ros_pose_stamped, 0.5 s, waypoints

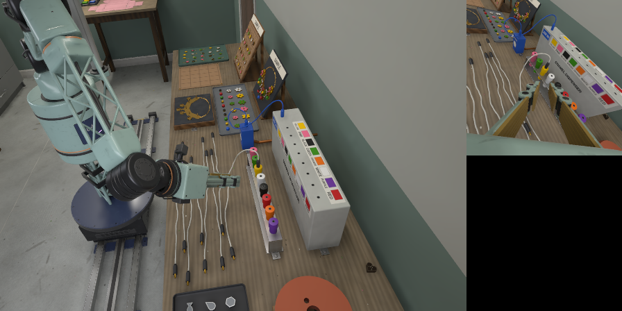R 982 17 171, 9 77 -63, 96 10 26, 26. Camera 1433 -450 844, -51 55 -66, 77 63 -7
pose: {position: {x: 0.9816, y: 0.0167, z: 0.1713}, orientation: {x: -0.564, y: -0.705, z: -0.366, w: 0.228}}
gripper: {position: 0.0263}

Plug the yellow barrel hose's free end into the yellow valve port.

pose: {position: {x: 1.0305, y: -0.0461, z: 0.1347}, orientation: {x: -0.449, y: -0.880, z: -0.142, w: 0.056}}
gripper: {position: 0.0234}
